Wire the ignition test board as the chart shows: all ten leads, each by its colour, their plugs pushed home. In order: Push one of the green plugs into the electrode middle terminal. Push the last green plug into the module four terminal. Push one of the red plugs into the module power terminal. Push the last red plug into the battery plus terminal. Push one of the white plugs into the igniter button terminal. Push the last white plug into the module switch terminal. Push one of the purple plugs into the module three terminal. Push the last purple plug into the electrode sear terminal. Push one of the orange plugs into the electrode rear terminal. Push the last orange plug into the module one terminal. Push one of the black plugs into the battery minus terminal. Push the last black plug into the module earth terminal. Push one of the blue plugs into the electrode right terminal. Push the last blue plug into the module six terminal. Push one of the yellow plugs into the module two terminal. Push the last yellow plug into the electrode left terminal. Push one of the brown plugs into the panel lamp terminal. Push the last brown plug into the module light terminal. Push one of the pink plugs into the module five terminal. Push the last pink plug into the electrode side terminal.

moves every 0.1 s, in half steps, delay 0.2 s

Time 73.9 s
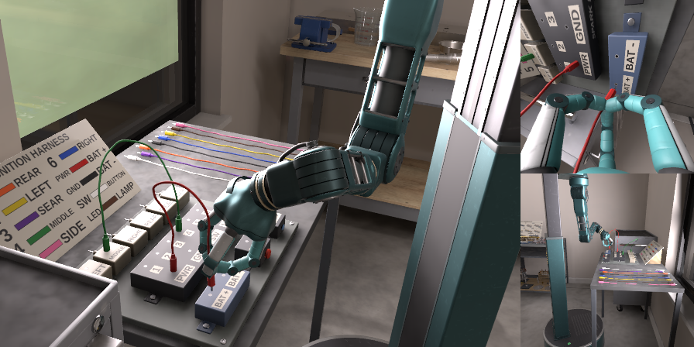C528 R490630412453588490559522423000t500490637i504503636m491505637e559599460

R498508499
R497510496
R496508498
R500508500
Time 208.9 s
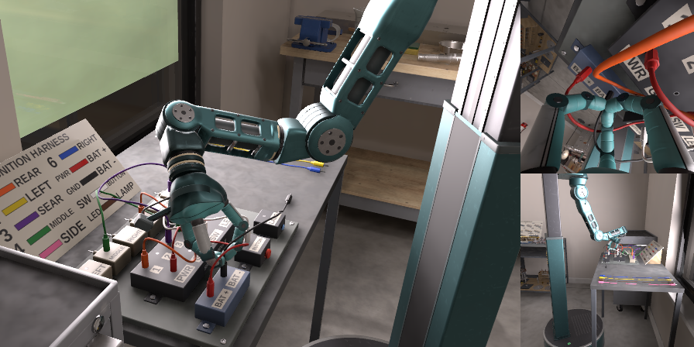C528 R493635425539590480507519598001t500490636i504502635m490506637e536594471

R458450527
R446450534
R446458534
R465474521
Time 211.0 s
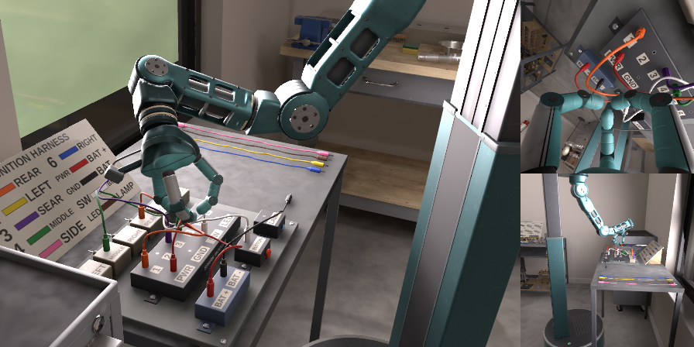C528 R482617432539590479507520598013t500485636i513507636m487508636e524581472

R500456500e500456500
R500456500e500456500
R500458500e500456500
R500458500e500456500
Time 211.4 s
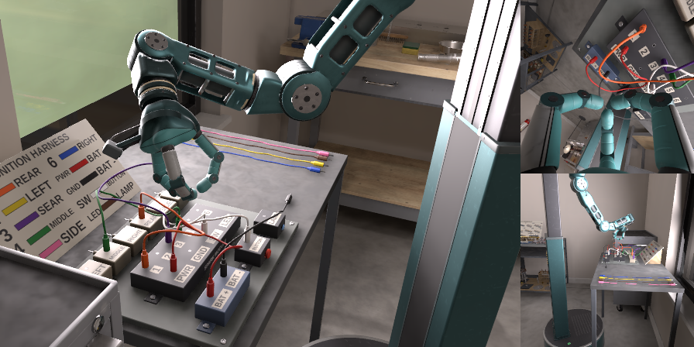C528 R482606432539590479507520598013t500485636i513507636m487508636e524572472

R500456500e500456500
R500456500e500456500
R500460500e502458501
R500470500e502460501
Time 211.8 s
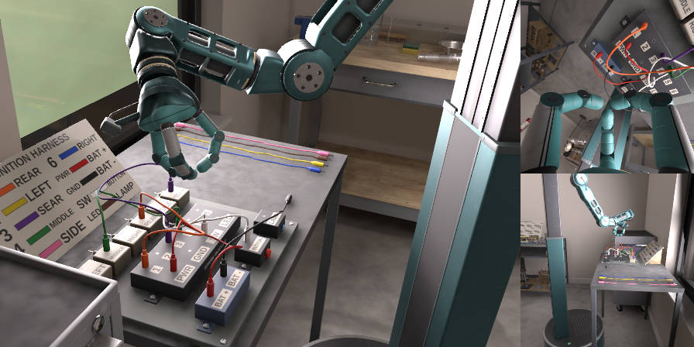C528 R482596432539590479507520598013t500485636i513507636m487508636e524563472

R500484500e502474501
Re502490501
hold
hold
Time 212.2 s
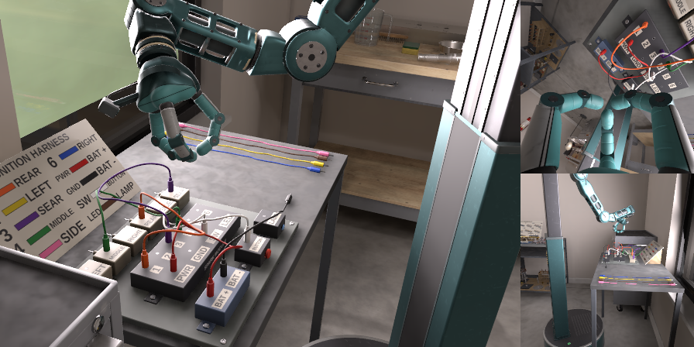C528 R482592432539590479507520598013t500485636i513507636m487508636e524557472

hold
R500494504500496509500
R498490508500488522500
R496498518503472550500
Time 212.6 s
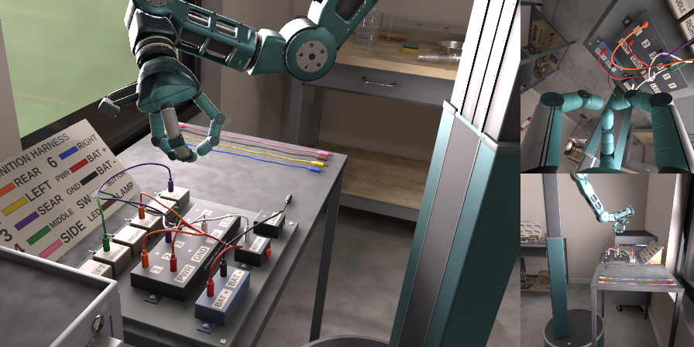C528 R481592433538590480506520598013t500485636i513507636m487508636e525557472

R494508526505458573500
R495516533508446586500
R495520533509438591500
R499524530516430587500
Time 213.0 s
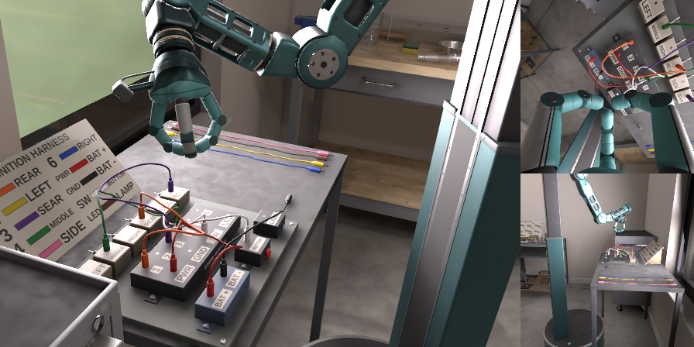C528 R479593437504599486478515596013t500485636i513507636m487508636e536563474

R500526527521424581500
R504528524524420574500
R508528520526416566500
R516526517528414562500
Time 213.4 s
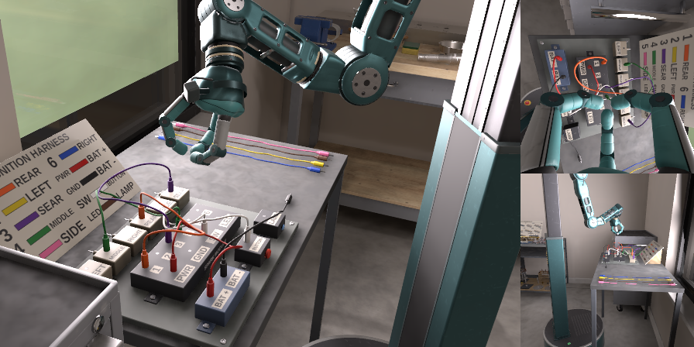C528 R478598444449584483431472567013t500485636i513507636m487508636e555569477

R524526514528414558500
R532526513530412552500
R536524513532410549500
R542524514534406545500
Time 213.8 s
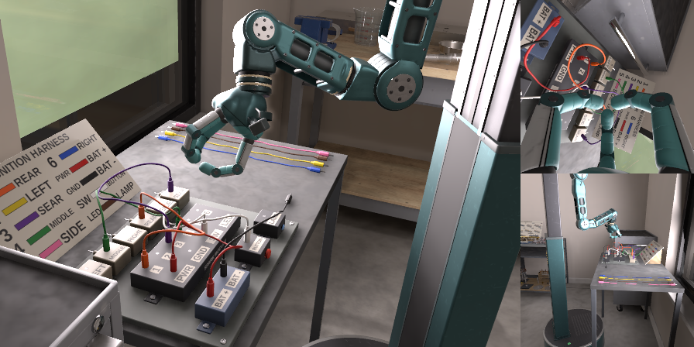C528 R482603447435564460427433511013t500485636i513507636m487508636e570571480

R550526515538402541500
R557526521541400535500
R559524526543400530500
R562524532546398524500
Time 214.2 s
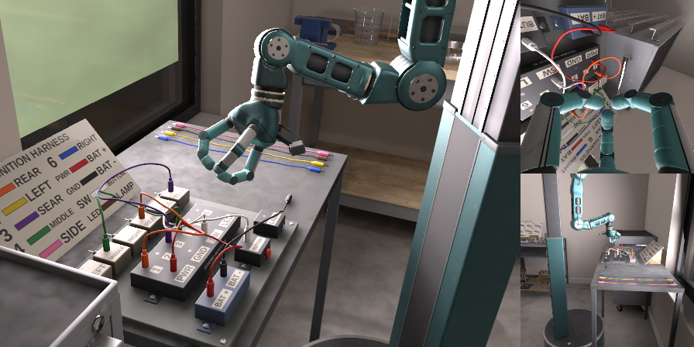C528 R491608449449560438457420458013t500485636i513507636m487508636e578570480

R564524538549398519500
R565524545549396513500
R564524551551396509500
R560524560554398504500
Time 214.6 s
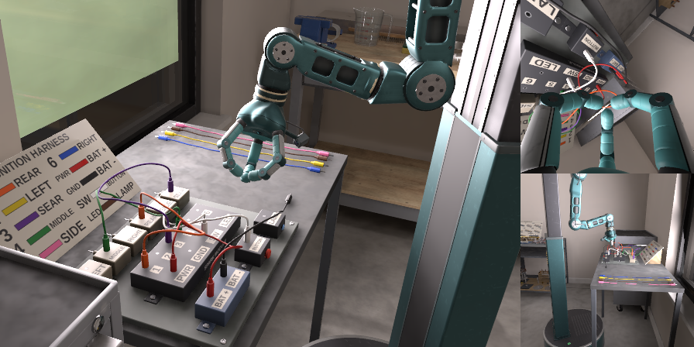C528 R504613457485575436515438423013t500485636i513507636m487508636e581570480

R558526568555400500500
R554528573558402495500
R548530576558404490500
R540530575557410488500
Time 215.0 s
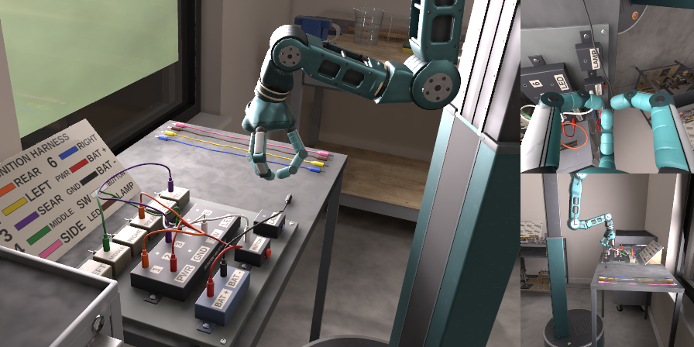C528 R519620473521595479575470441013t500485636i513507636m487508636e585569482

R533530569553418486500
R524528556546434487500
R515528543537450489500
R508526528524468492500
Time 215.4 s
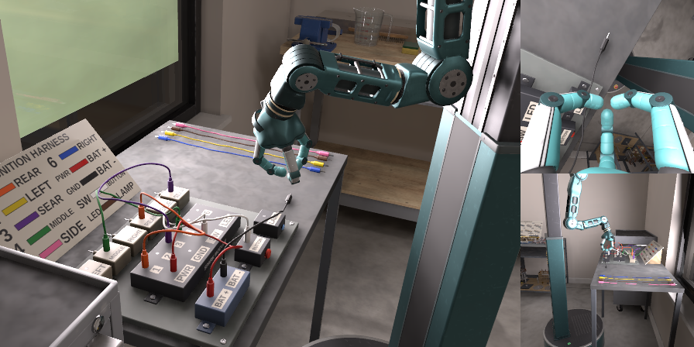C528 R526626488528591530596477482013t500485636i513507636m487508636e590568486

R505520513511484496500
R501510503503496499500
R500504500
R500500500500500500500
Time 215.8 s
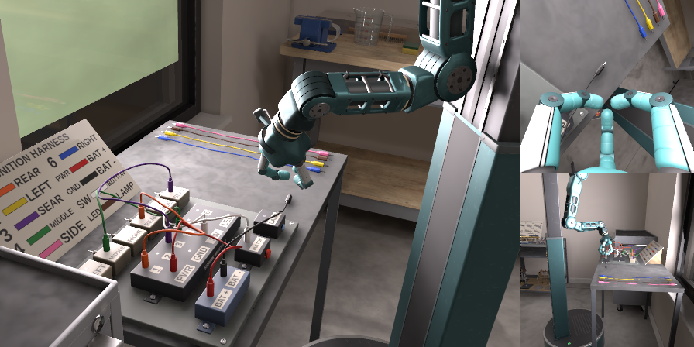C528 R527630493525586545597474494013t500485636i513507636m487508636e591568487

hold
R500498500500502500500
R502492501499514502500
R505486504499530502500
R509486509498558504500
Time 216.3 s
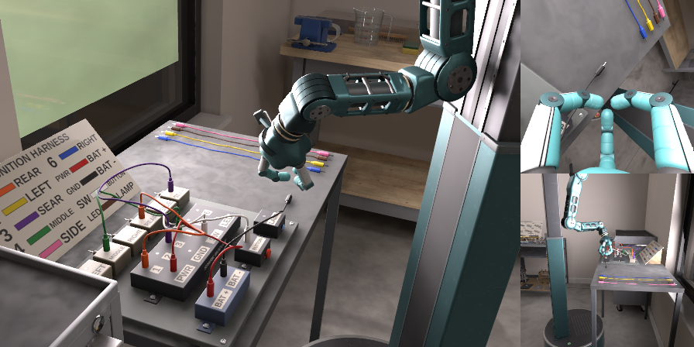C528 R527630493526586544596474493013t500485636i513507636m487508636e591568487

R514490513498584504500
R517496515496602505500
R519500516497608505500
R521504517497610505500
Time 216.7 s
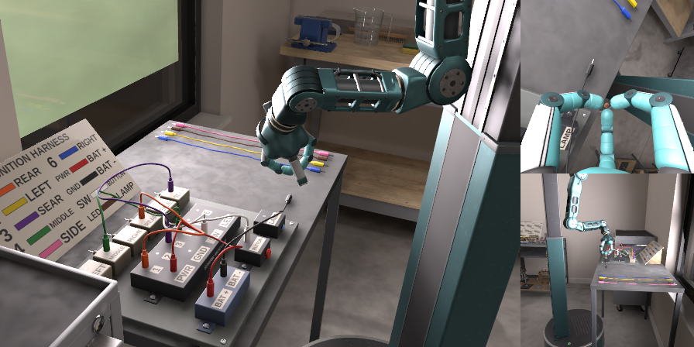C528 R530627494541587527584476451013t500485636i513507636m487508636e585569482

R523504518497612505500
R524506518497612505500
R525508517498610504500
R526510515498608504500
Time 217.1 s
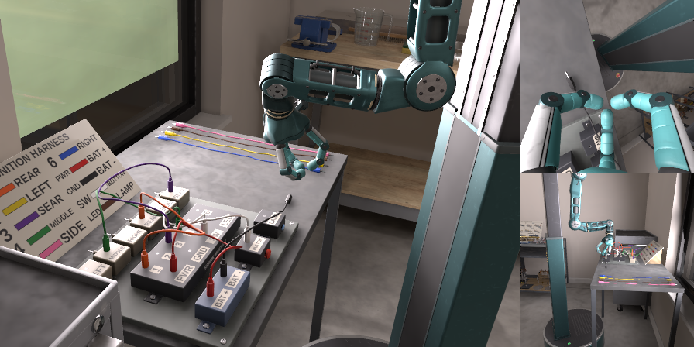C528 R534628497543590488524476406013t500485636i513507636m487508636e579570478

R526512515497606505500
R524514514498600508500
R523518511501590512500
R518522509501572507500
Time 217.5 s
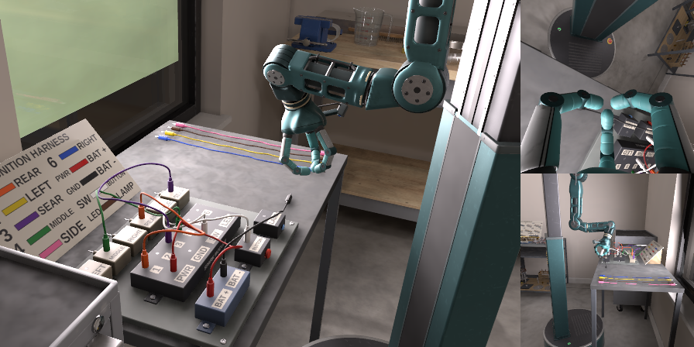C528 R539631500514590459445472421013t500485636i513507636m487508636e578570475

R513524504497554501500
R507520503495532496500
R501516503
R499508502499502497500
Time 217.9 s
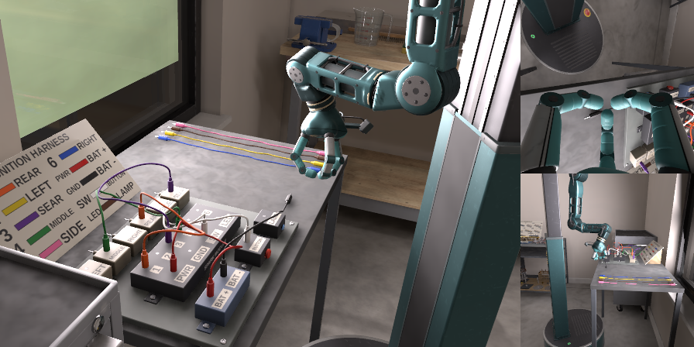C528 R542635501494590456419470450013t500485636i513507636m487508636e578570472

hold
hold
hold
hold
